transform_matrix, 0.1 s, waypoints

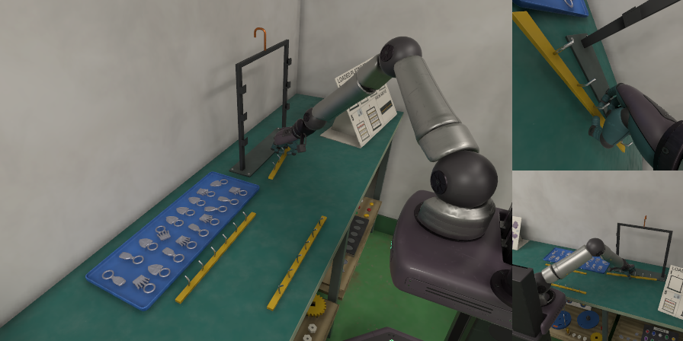R 611 -387 812, 8 -42 -90, 98 18 0, 4, tips 19 33 107, 19 59 108, 7 45 63, -10 43 56, -22 42 51. Base. Camera 148 719 1496, 40 -74 -54, -89 -46 -1
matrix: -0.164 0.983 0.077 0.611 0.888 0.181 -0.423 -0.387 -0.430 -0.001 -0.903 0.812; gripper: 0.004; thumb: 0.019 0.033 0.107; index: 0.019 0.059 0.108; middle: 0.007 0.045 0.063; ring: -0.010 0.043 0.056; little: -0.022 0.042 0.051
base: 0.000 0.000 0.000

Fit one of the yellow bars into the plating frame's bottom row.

matrix: -0.151 0.986 0.072 0.571 0.893 0.167 -0.417 -0.385 -0.423 0.002 -0.906 0.805; gripper: 0.000; thumb: 0.020 0.049 0.097; index: 0.022 0.043 0.098; ring: -0.011 0.043 0.055; little: -0.021 0.041 0.051
